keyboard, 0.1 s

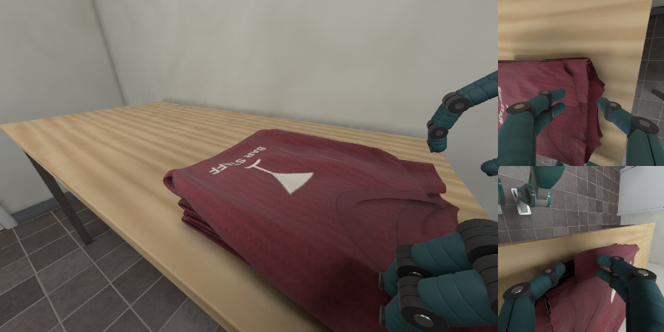R 113 139 40, -58 73 37, -61 -69 39, 46, tips 0 -32 145, 12 31 147, -12 31 147. L 283 93 212, -23 94 25, 79 33 -51, 46, tips 0 32 145, 12 -31 147, -12 -31 147. Base. Head 32 29. Camera 220, 0 48 88, 100 0 0

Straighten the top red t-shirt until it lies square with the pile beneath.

R> r5 s1 k1 L> w1
